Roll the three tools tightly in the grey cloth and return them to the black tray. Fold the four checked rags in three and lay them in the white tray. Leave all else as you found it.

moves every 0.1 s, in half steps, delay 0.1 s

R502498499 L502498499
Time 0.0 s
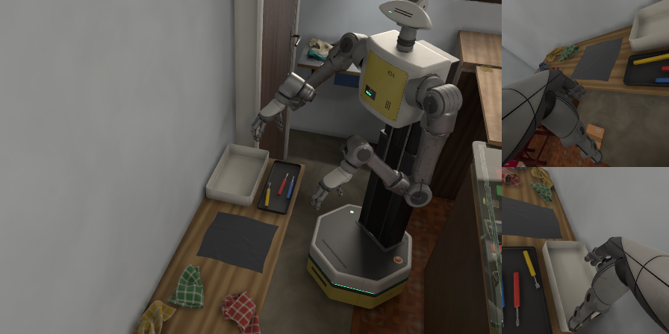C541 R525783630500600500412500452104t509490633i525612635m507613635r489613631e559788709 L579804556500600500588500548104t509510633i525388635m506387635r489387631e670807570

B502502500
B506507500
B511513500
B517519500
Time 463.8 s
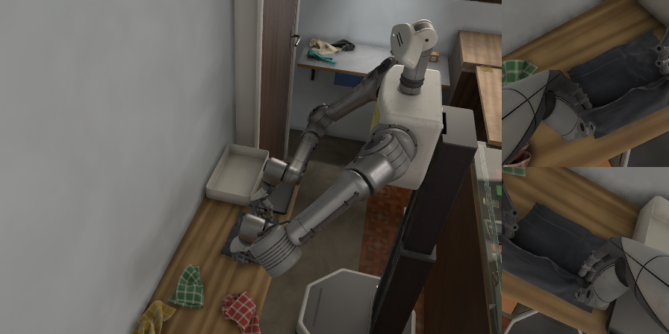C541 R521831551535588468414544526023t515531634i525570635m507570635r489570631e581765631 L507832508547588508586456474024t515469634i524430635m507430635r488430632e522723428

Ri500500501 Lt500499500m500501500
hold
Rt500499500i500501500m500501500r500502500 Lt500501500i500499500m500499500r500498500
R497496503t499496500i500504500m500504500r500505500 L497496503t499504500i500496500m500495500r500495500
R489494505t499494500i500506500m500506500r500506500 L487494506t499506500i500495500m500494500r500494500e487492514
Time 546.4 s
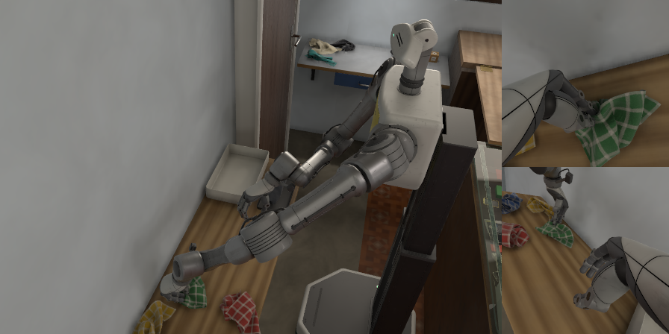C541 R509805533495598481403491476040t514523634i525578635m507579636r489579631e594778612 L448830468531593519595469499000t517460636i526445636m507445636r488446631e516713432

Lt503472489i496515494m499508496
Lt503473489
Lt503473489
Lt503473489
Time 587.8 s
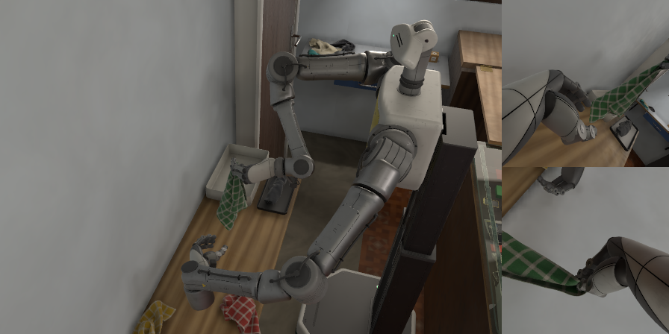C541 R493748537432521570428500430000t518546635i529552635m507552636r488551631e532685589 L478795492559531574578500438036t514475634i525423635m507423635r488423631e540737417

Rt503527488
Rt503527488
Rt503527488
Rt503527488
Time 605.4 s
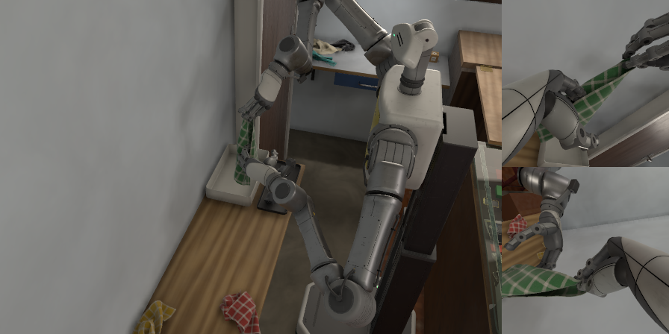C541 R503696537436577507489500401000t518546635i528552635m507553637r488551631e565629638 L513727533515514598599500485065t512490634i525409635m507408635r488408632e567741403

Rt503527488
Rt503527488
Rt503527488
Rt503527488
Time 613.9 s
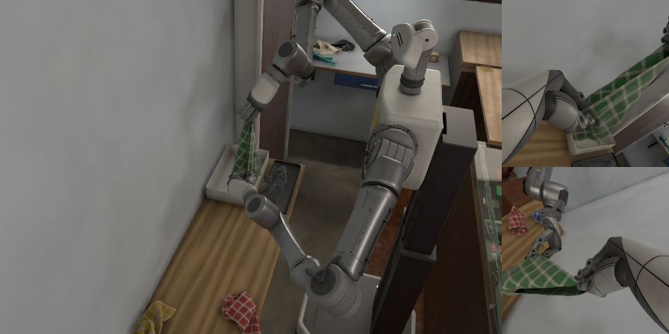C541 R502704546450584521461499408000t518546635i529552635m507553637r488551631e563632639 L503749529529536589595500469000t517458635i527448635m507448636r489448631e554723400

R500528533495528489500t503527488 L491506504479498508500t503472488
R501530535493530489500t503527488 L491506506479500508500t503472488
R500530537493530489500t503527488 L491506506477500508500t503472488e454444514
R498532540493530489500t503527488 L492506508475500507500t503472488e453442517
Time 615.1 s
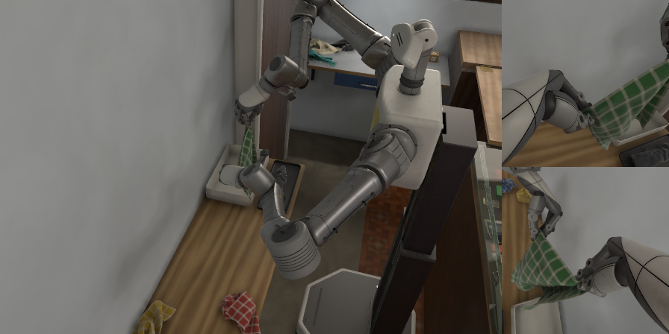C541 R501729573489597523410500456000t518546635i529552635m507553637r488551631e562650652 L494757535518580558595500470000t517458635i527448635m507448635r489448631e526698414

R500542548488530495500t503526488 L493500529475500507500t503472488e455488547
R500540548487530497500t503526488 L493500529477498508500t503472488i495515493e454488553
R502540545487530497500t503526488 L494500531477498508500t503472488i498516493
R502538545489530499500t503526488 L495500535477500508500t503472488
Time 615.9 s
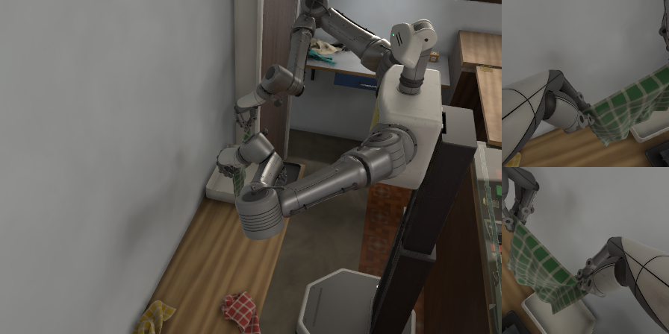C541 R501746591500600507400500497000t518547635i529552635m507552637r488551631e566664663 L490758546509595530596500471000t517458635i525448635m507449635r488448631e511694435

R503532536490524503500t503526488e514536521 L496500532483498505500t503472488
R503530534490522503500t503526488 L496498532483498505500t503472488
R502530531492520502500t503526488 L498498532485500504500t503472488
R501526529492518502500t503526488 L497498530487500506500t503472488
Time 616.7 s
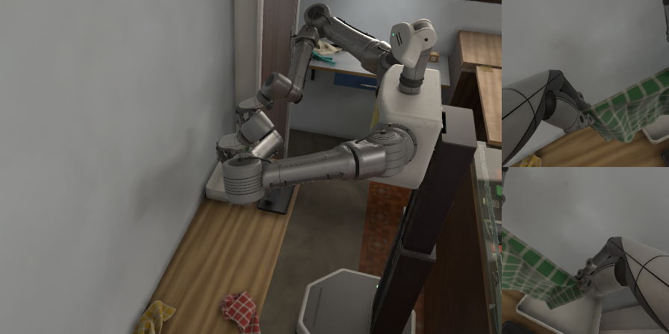C541 R501759604498600494404500527000t518547635i529552635m507552637r488551631e572677671 L487759558502600507596500471000t517458635i525448635m507449635r488448631e501690460

Rt503526488 Lt503472488
R503498497500502500500t503526488 Lt503472488
Rt503526488 Lt503472488
R502498499t503526488 Lt503472488
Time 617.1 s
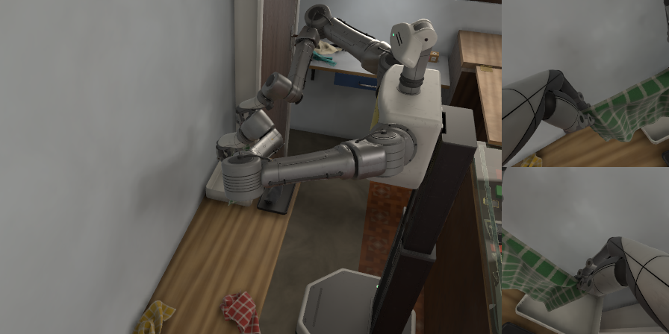C541 R501760605498600494404499528000t518547635i529552635m507552637r488551631e573678671 L487759559502600507596500471000t517458635i525448635m507449635r488448631e501690461

Rt503526488 L502498499t503472488
Rt503526488 Lt503472488
R501498496t503526488 L503498495t503472488
Rt503526488 Lt503472488
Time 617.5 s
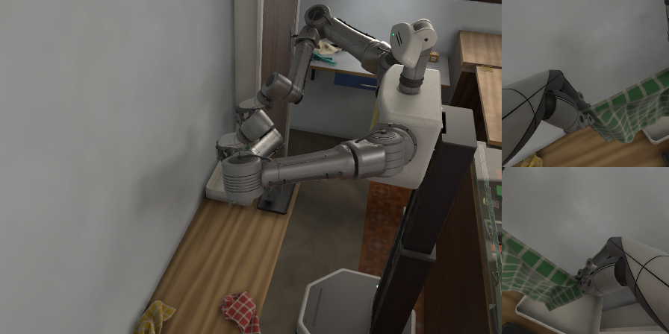C541 R501760605498600493404500529000t518547635i529552635m507552637r488551631e573678671 L487759559502600507596500471000t517458635i525448635m507449635r488448631e501690460

Rt503526488 Lt503472488
Rt503526488 Lt503472488
Rt503526488 Lt503472488
R504498499t503526488 Lt503472488
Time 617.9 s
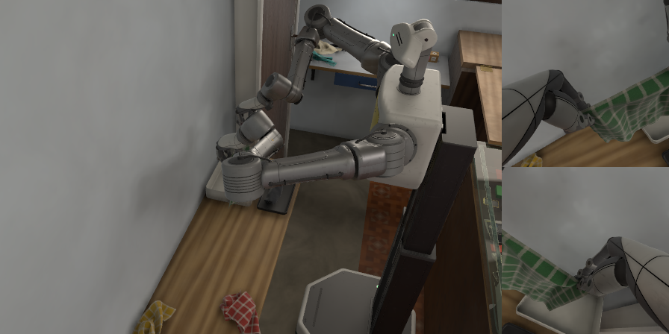C541 R501759604498600493404500529000t518547635i529552635m507552637r488551631e572678671 L487759558502600507596500471000t517458635i525448635m507449635r488448631e501690460

Rt503526488 Lt503472488
Rt503526488 Lt503472488
Rt503526488 Lt503472488
Rt503526488 Lt503472488
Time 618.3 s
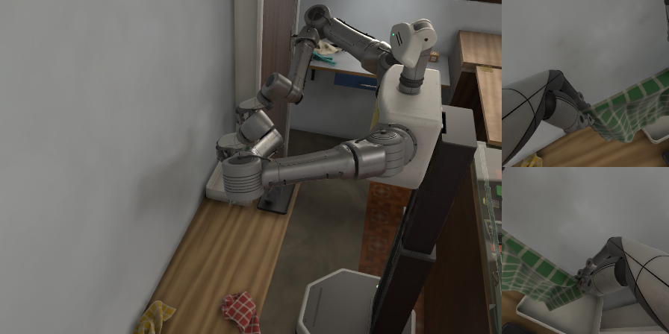C541 R501759604498600493404500529000t518547635i529552635m507552637r488551631e572678671 L487759558502600507596500471000t517458635i525448635m507449635r488448631e501690460

Rt503526488 Lt503472488
Rt503526488 Lt503472488
Rt503526488 L502498499t503472488
R502496508503500503500t503526488 L500498508502500506500t503472488
R499496521506500509500t503526488 L500498523503500512500t503472488
R499496535508500514500t503526488e518506514 L501502535504500515500t503472488e491516537
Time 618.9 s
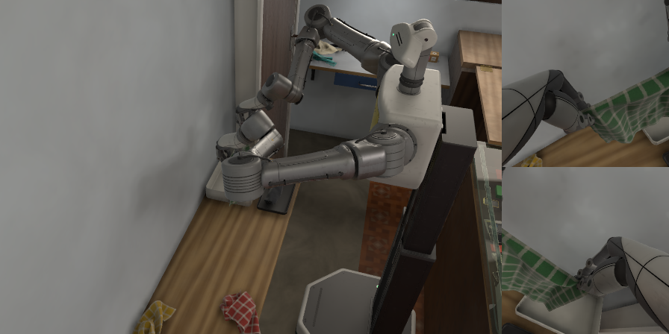C541 R501759605497600494404498529000t518547635i529552635m507552637r488551631e573678672 L487759559501600507596501471000t517458635i525448635m507449635r488448631e501691461

R500496546511500518500t503526488 L502502545505500519500t503472488e492522550
R499496552511500520500t503526488 L500502554506500521500t503472488e493528553
R496496555512502522500t503526488 L496504557506500523500t503472488e495528559
R496498555510502522500t503526488 L494506555506500523500t503472488
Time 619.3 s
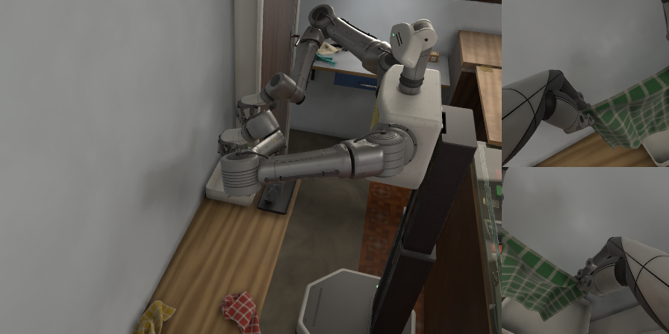C541 R499758615484599502405484528000t518546635i529552635m507552637r488551631e579680676 L486760569488599511595515472000t517458635i525448635m507449635r489448631e500695470

R493498553510502522500t503526488 L495506553508500523500t503472488
R491500554508500521500t503526488 L493504553508500521500t503472488
R491500554508500521500t503526488 L491504554508500521500t503472488e504528555
R491500558506500521500t503526488 L490508556508500521500t503472488e506522562
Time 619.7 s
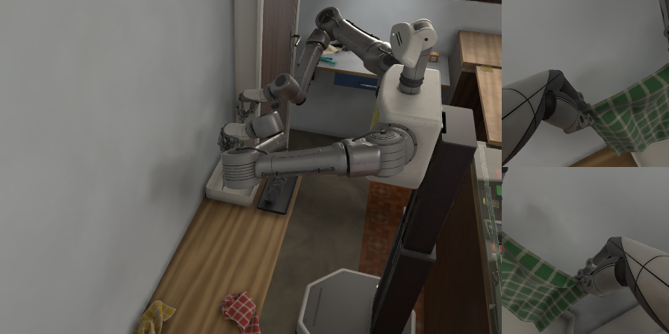C541 R497758627469595509409468527000t518546635i529552635m507552636r488551631e587684680 L484761582472595515591532473000t517458635i525448635m507449635r489448631e500702483

R489502559506500521500t503527488 L489508561506500521500t503472488
R487502559505500519500t503527488e528514513 L489506559506500521500t503472488
R487500553505500519500t503527488e521514509 L487508553507500519500t503472488
R486500541505500517500t503527488 L486508541507500517500t503472488
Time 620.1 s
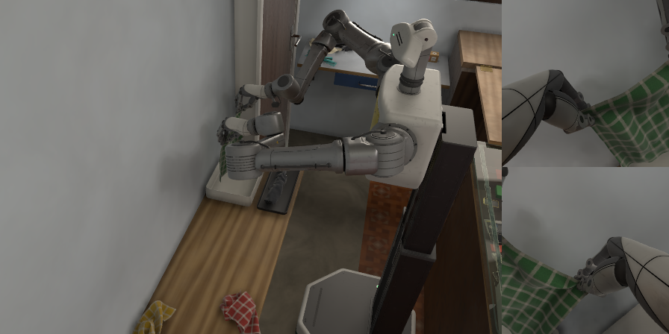C541 R494759641455588513415453525000t518546635i529552635m507552636r488551631e595688684 L480763596457588519585546475000t517458635i525448635m507449634r489448631e501706496

R485502531504500515500t503527488 L485510529506500515500t503472488
R486506518503500512500t503527488 L486514516505500511500t503472488
R486508510503500510500t503527488 L488518509503502510500t503472488
R489520505503500510500t503527488 L487524506503502510500t503472488
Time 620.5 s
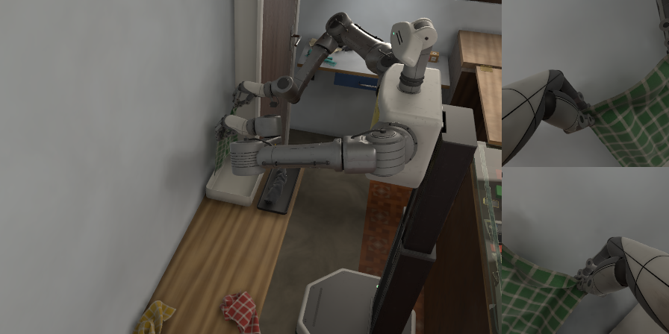C541 R490759649446583516421444523000t518546635i529552635m507552636r488551631e598692685 L477765604448583522580556477000t517458635i525448635m507449634r489448631e504711504

R488528503502500508500t503527488 L489532505504500507500t503472488
R489536505502502508500t503527488e481532491 L488538503504500507500t503472488e510526516
R488538503502500508500t503527488 L490538503502500508500t503472488
R492538502502500506500t503527488 L492536502502500506500t503472488
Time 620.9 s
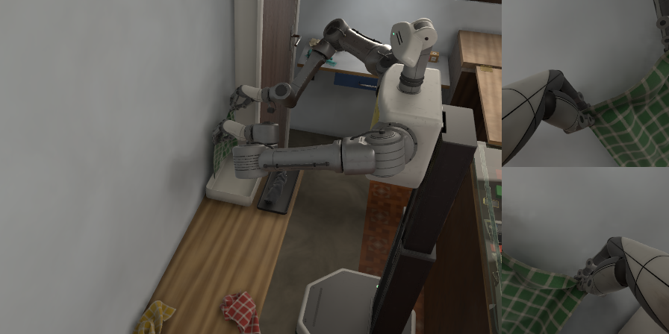C541 R486767651441578518425438522000t518546635i529552635m507552636r488551631e595700683 L473773606443579524575562478000t517458635i524448635m507449634r489448631e507717507

R494538502501500504500t503527488 L494534502t503472488
R496530499501500504500t503527488 L496528499503500503500t503472488
R497520497t503527488 L498520499t503472488
R499512498t503527488 L499512496t503472488
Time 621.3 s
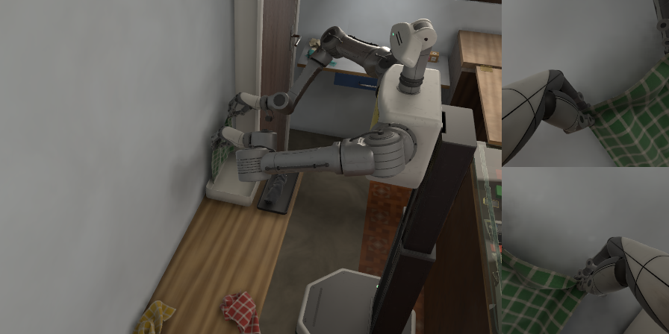C541 R484774652438577518427436522000t518546635i529552635m507552636r488551631e593706682 L471781606441577524574564478000t517458635i524448635m507449634r489448631e509723508

Rt503527488 Lt503472488
Rt503527488 Lt503471488
Rt503527488 Lt503471488
Rt503527488 Lt503471488
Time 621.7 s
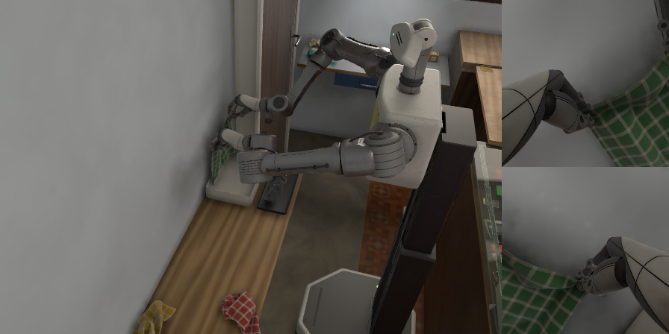C541 R484776652438577518427436522000t518546635i529552635m507552636r488551631e593707682 L471782606441577525574564479000t517458635i524448635m507449634r489448631e509723508

Rt503527488 Lt503471488
Rt503527488 Lt503471488
Rt503527488 Lt503471488
Rt503527488 Lt503471488
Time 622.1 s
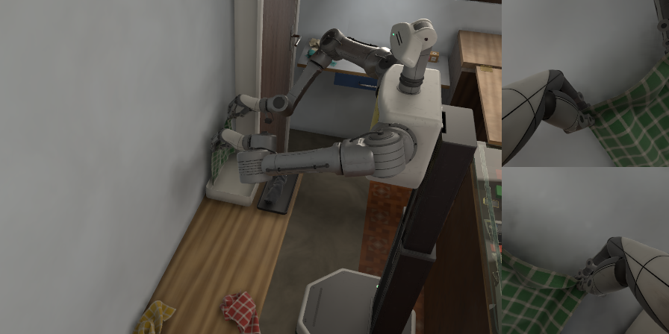C541 R484776652438577518427436522000t518546635i529552635m507552636r488551631e593707682 L471782606441577525574564479000t517458635i524448635m507449634r489448631e509723508

Rt503527488 Lt503471488
Rt503527488 Lt503471488
Rt503527488 Lt503471488
Rt503527488 Lt503471488
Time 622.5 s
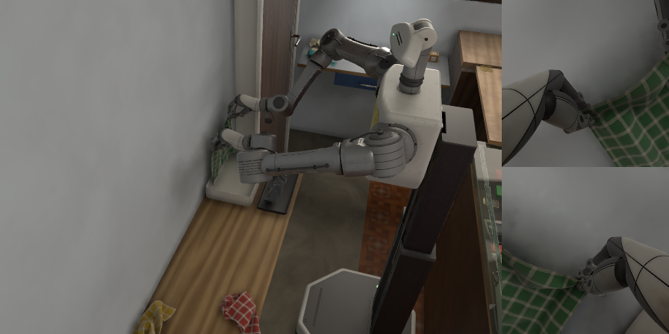C541 R484776652438577518427436522000t518546635i529552635m507552636r488551631e593707682 L471782606441577525574564479000t517458635i524448635m507449634r489448631e509723508

Rt503527488 Lt503471488
Rt503527488 Lt503471488
Rt503527488 Lt503471488
Rt503527488 Lt503471488
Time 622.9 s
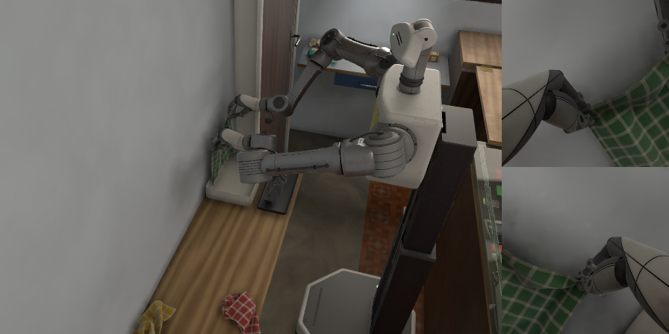C541 R484776652438577518427436522000t518546635i529552635m507552636r488551631e593707682 L471782606441577525574564479000t517458635i524448635m507449634r489448631e509723508

Rt503527488 Lt503471488
Rt503527488 Lt503471488
R505498497t503527488 L503498495t503471488
R508502498t503527488 L507502494t503471488e500494506
R512504497499500498500t503527488 L511506493499500498500t503471488e501498504
R515508496t503527488 L514508492t503471488
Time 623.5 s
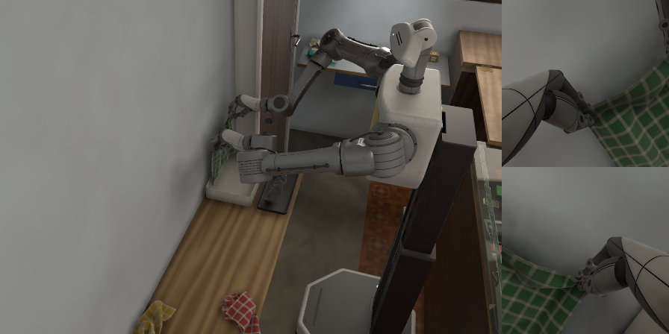C541 R485776652438577518427436522000t518546635i529552635m507552636r488551631e594707682 L471782606441577525574564479000t517458635i524448635m507449634r489448631e509722508

R519510493499500498500t503527488 L518510491499500496500t503471488
R521512492499500496500t503527488e500502500 L520512491499500496500t503471488
R521514492498500494500t503527488e498502499 L520514491499500496500t503471488
R523516492t503527488e502506499 L522518490499500496500t503471488
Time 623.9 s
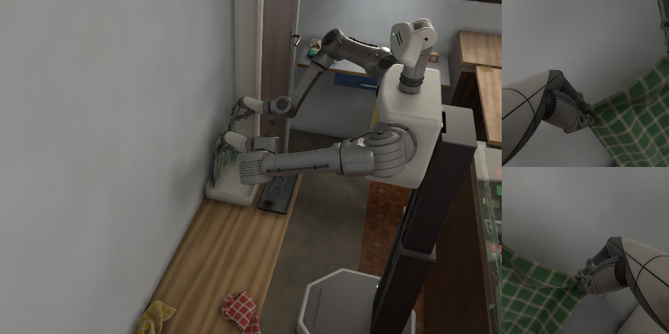C541 R488779651440578517425437522000t518546635i529552635m507552636r488551631e595707682 L475785605443578524575562478000t517458635i524448635m507449634r489448631e509724508

R527522491500500494500t503527488e502506499 L527524491498500494500t503471488
R530528490498500494500t503527488 L530528490498500494500t503471488
R532530487498500494500t503527488 L532528489498500494500t503471488
R532530487498500492500t503527488 L532530489498500492500t503472488
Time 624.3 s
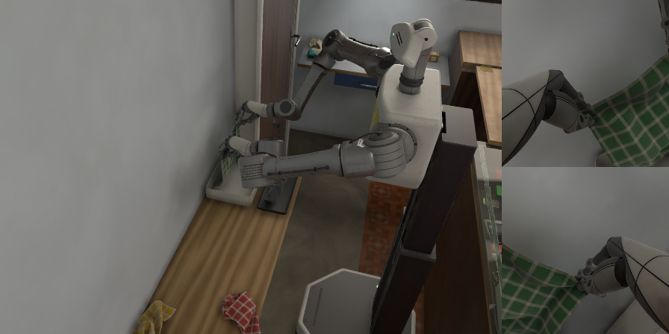C541 R494784650443581517423441523000t518546635i529552635m507552636r488551631e596708682 L480790603446581523578559477000t517458635i525448635m507449634r489448631e511727507

R530530490498500492500t503527488 L530530490498500492500t503472488e507514504
R527528491498500494500t503527488 L528528490498500494500t503472488
R523522492499500496500t503527488 L523524492499500496500t503471488
R518516491499500496500t503527488 L518518491499500496500t503472488
